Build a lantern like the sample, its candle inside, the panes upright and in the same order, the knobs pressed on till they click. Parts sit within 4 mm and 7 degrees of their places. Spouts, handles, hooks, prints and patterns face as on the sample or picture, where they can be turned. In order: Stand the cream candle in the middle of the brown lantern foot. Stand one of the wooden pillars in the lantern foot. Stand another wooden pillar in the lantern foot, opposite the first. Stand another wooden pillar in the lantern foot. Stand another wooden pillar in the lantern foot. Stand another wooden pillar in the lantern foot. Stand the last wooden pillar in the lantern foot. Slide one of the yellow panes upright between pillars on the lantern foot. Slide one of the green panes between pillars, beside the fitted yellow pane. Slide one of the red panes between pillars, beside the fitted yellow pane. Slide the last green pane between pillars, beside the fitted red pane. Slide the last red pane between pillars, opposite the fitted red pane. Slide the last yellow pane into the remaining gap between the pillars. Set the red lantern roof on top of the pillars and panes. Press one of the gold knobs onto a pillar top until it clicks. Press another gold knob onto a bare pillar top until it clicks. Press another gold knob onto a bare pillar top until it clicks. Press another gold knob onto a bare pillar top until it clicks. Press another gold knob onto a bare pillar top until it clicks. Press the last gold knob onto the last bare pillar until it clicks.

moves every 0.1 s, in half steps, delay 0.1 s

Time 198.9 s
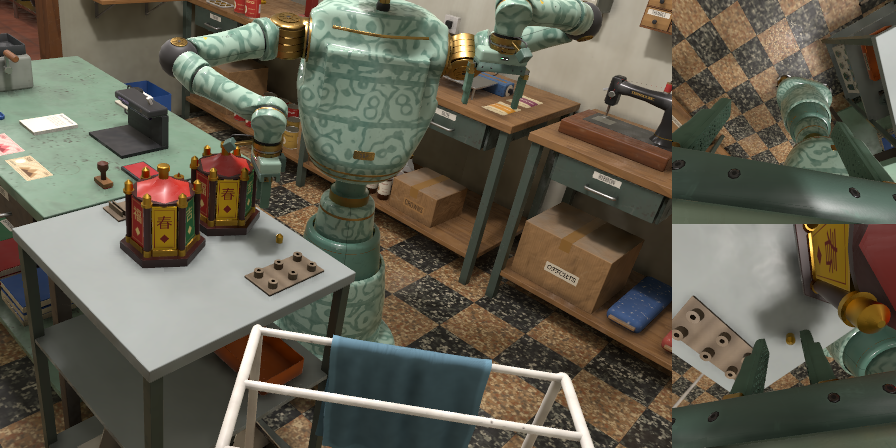C529 R481683589500600500469500595035e422614627 L606612610500600501400500494110e662565654

R541572516499476498500
R521562508501480498500
R509546505500486500500
R502524501
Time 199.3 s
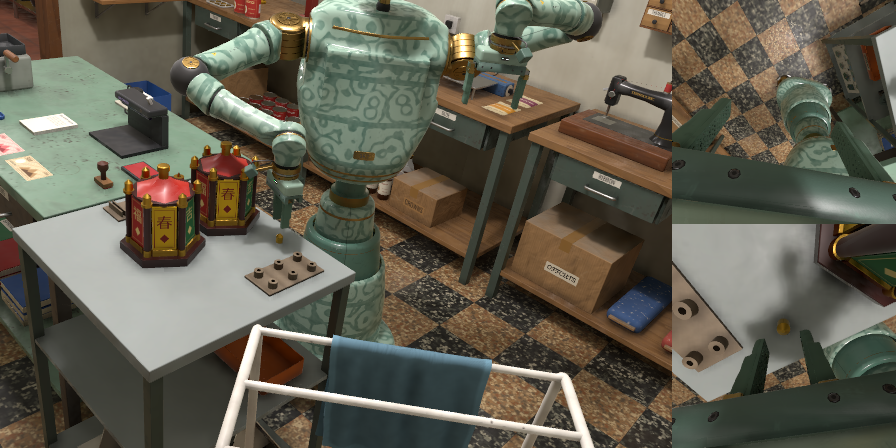C529 R491698592500600500452500588035e429622622 L606612610500600501400500494110e662565654

R500508500
hold
hold
R498514499
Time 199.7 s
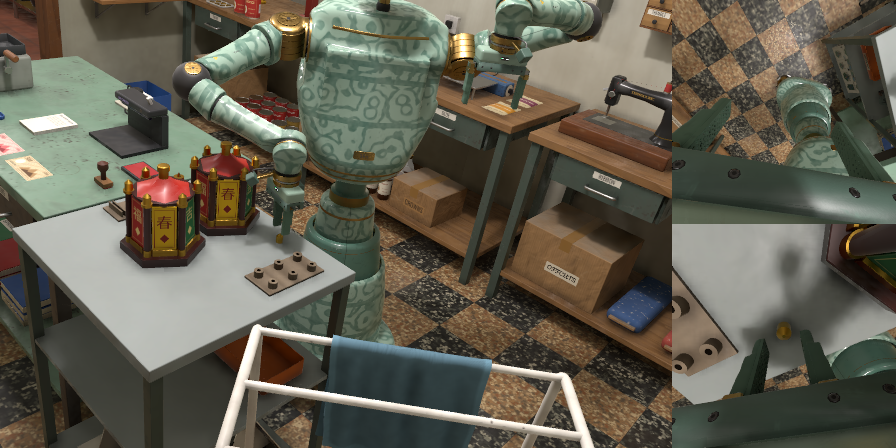C529 R492702592500600500450500586035e430624622 L606612610500600501400500494110e662565654

R498528499
R500534500
R500532500
R499518502
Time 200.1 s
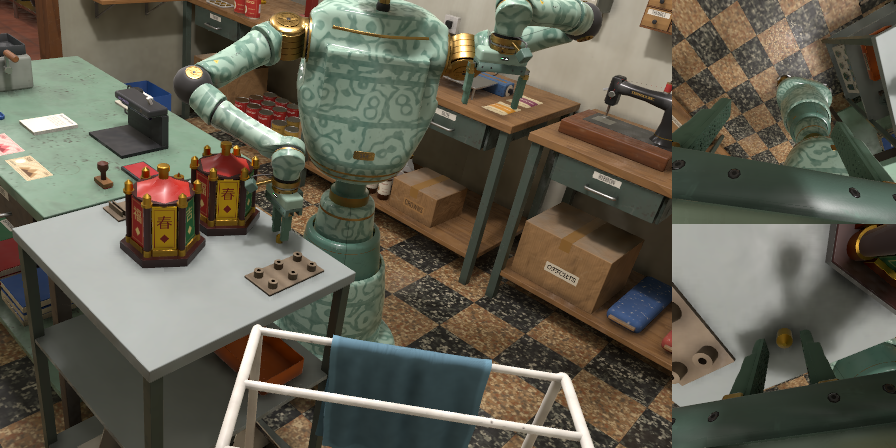C529 R491707592500600500450500586035e430627622 L606612610500600501400500494110e662565654

hold
hold
R500500500500498500464
hold
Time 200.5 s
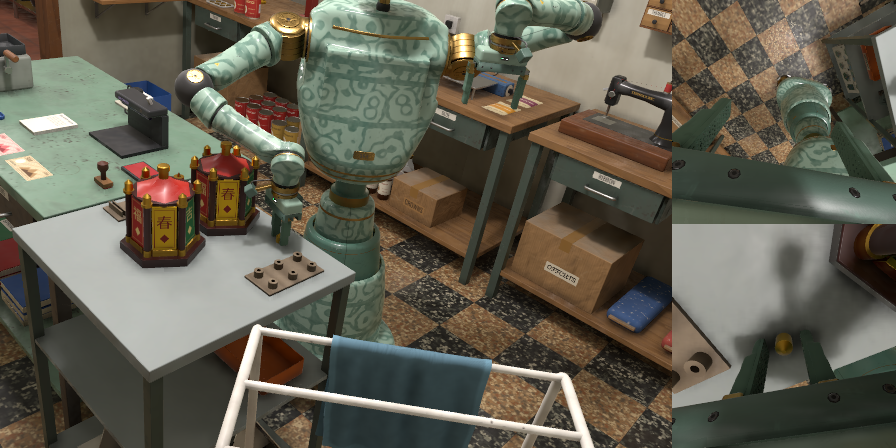C529 R491709592500600500450500586035e431628622 L606612610500600501400500494110e662565654

hold
hold
R499496502
R499478502
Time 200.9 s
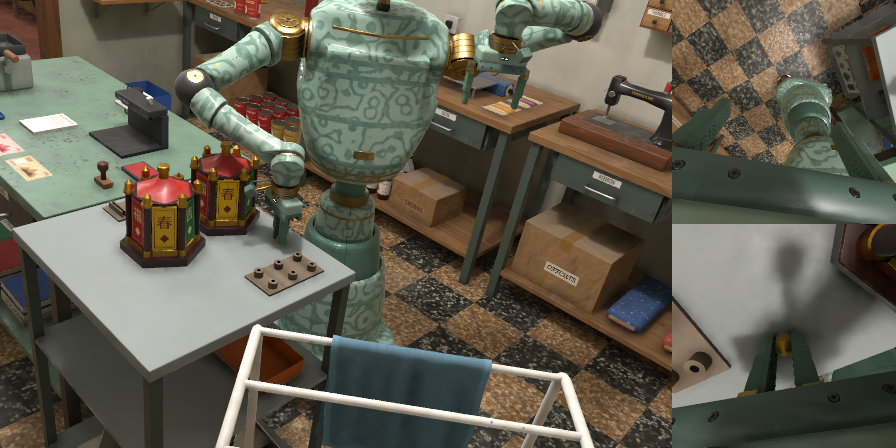C529 R491709592500600500449500586017e431628622 L606612610500600501400500494110e662565654

R500456500
R500430500500498500500
R498410499500496500500
R492400498500494500500
